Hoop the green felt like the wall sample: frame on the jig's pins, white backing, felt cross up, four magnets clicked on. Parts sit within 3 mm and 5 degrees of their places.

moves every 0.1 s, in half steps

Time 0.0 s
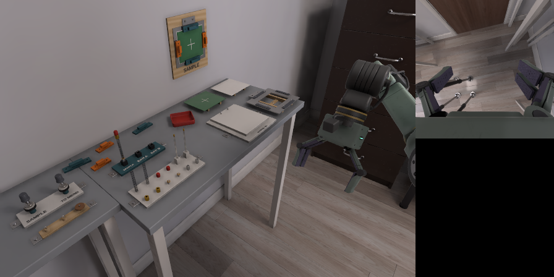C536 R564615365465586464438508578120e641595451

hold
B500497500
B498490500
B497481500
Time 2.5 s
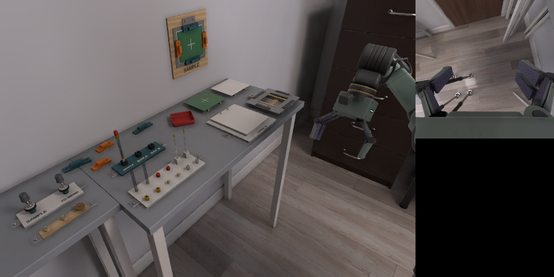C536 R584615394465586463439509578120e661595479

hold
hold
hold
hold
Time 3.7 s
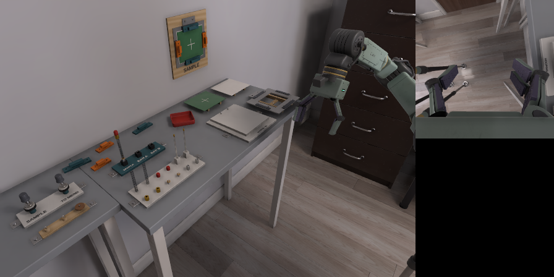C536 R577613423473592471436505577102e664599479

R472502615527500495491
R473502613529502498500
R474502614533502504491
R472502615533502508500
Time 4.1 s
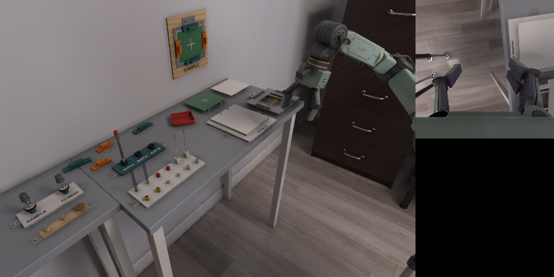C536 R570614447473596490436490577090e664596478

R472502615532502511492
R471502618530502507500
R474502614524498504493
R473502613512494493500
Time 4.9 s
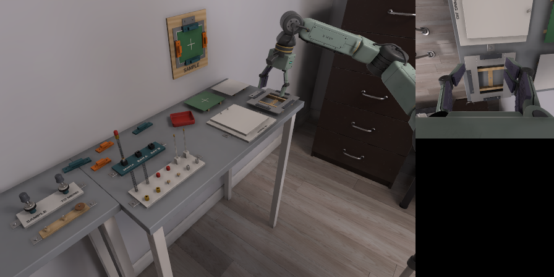C536 R559616495486599499428491569080e653586478

R474506612495492477500
R473506613500494481500
R472508608503494486500
R476512592506496491500
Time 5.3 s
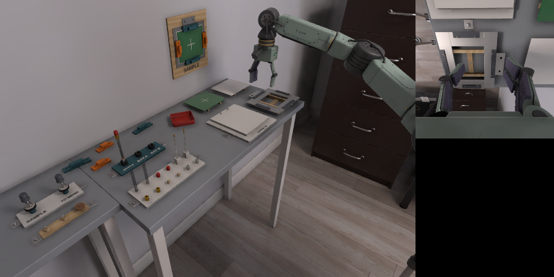C536 R553618518499600496425502566080e630582474

R483512569508498498500
R489510540
R495506515504500500500
R497502502
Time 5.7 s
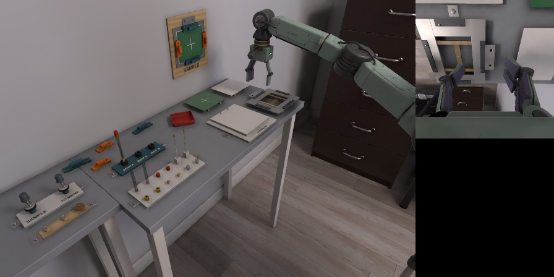C536 R551620524500600499424501565080e620583471

hold
hold
R502518499503500501497
R503538498501500502493
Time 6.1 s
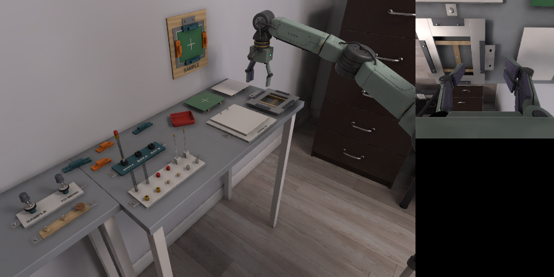C536 R551622524500600501424499565078e621583472

R503556498500500500500
R501558497500500500496
R501550497
R502536499
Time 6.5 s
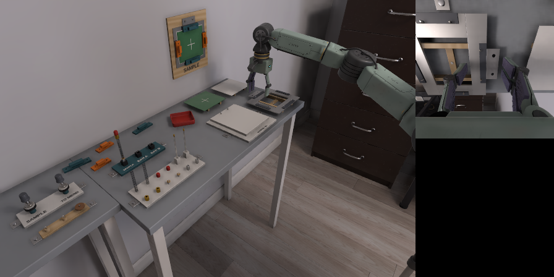C536 R552633524500600501424499565071e626589474

R502520499
hold
hold
R500498500500500500476
hold
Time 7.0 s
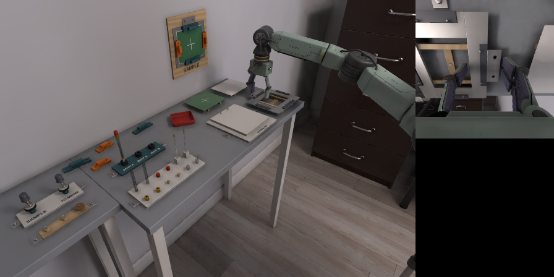C536 R552635524500600501424500565070e627590475

R498500501
hold
hold
hold
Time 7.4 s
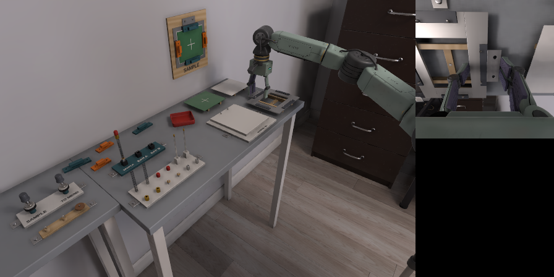C536 R552635524500600500424500565061e627590475

hold
hold
hold
hold
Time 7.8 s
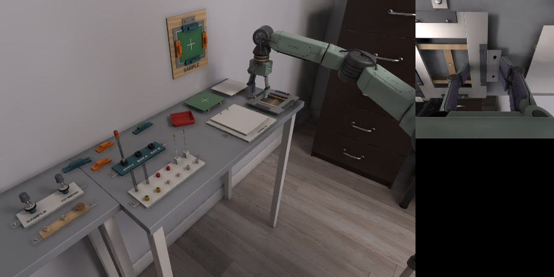C536 R552635524500600501424500565061e627590475

R497484495
R490466487
R471456468
R453460449
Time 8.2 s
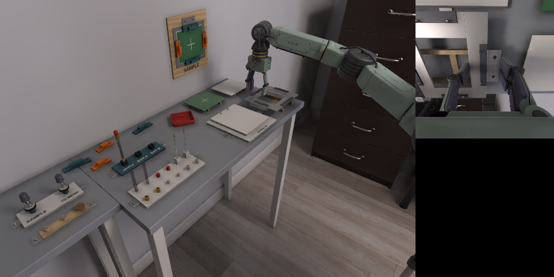C536 R548629519499600501424499565061e625587474

R439472434
R437486431499500498500
R436494429
R434496430
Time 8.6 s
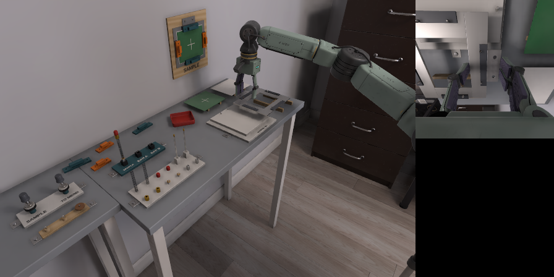C536 R534626505500600501424499566061e617585471

R433498428
R436498429
R439500434
R444504438
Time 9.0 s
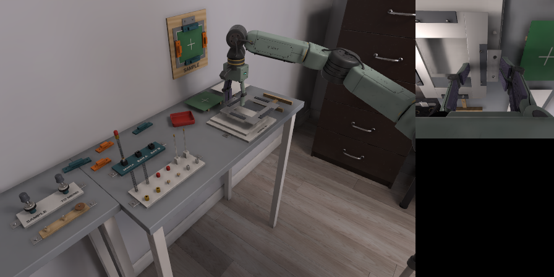C536 R523626492500600501424499565061e607585466

R455510453
R471514468
R486512485
R497508495
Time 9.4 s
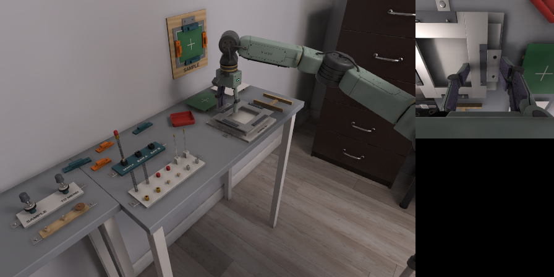C536 R516629484500600501424499565061e602586463

hold
hold
hold
R500500500
R500504500498500497500
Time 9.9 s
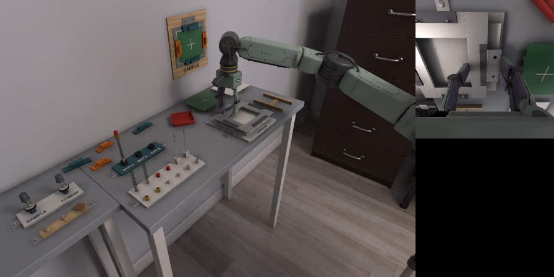C536 R516630484500600501424499565061e602587463

R502508499
R501508497
R500508500
R500506500
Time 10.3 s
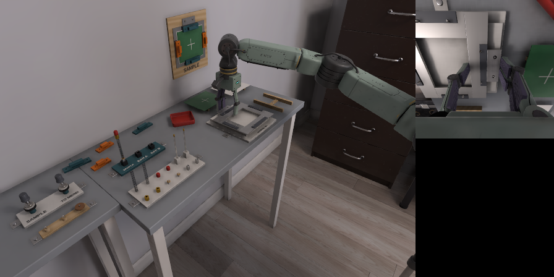C536 R516632484501600500424500565061e602588463

R500506500
R502506499500500500511
R502504499
hold
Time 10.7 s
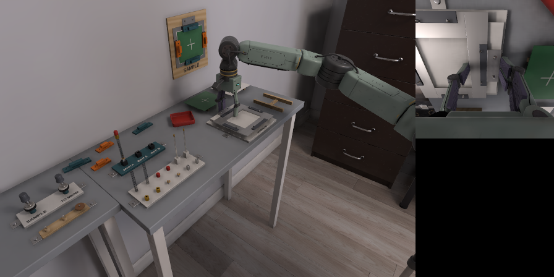C536 R516634484500600501424500565061e603588464

R500498500
hold
hold
hold
hold
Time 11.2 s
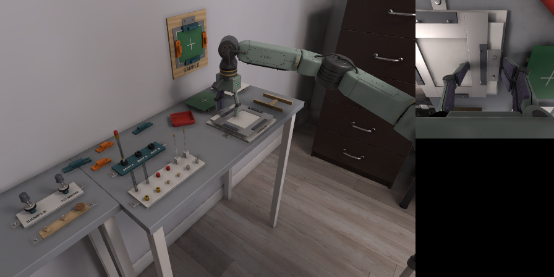C536 R516633484500600500424500565072e602588463

R500492500
R500484500
R500470500
R501462502500500500496
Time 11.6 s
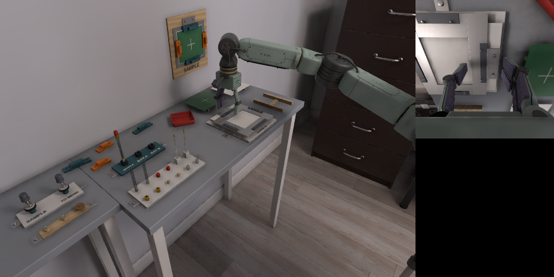C536 R516630484501600500424500565072e601587462

R508464516502500503500
R516472535506500506488
R525478553513500513500
R527480563518500522484
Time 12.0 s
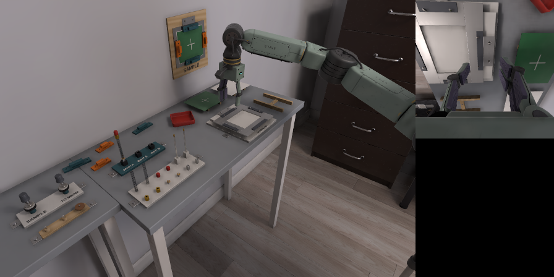C536 R518624490496600505424493565058e606583464

R530482568522500524500
R528484565523500526483
R527488563523500526500
R527488563523500526484
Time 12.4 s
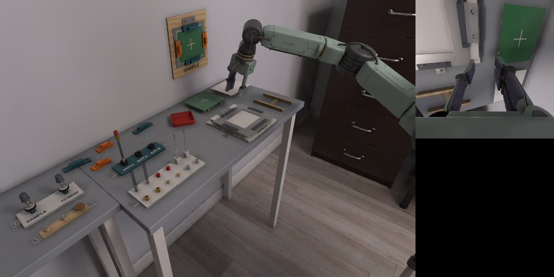C536 R524620505477595521428469562038e624583473

R528488565523500526500
R529490567524500528485e585522521
R528494562523500526500
R528498565523500526500
